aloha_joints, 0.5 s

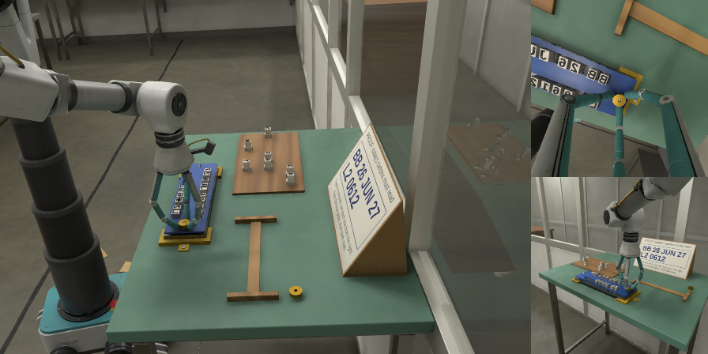R joints 46 80 -83 128 60 -67 163, 360 -379 43, 0 0 -100, -34 -94 0, 23, tips 0 -18 199, 15 8 199, -16 9 199. Torso joints 523. Base. Camera 382 -1311 680, 16 85 -50, 98 -21 -5
[0.803, 1.404, -1.443, 2.238, 1.051, -1.168, 2.848, 0.13, 0.000, -0.018, 0.199, 0.015, 0.008, 0.199, -0.016, 0.009, 0.199, 0.523, 0.000, 0.000, 0.000]

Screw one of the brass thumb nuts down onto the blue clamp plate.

[0.815, 1.414, -1.430, 2.253, 1.073, -1.192, 2.862, 0.15, 0.000, -0.019, 0.199, 0.017, 0.009, 0.199, -0.017, 0.009, 0.199, 0.524, 0.000, 0.000, 0.000]
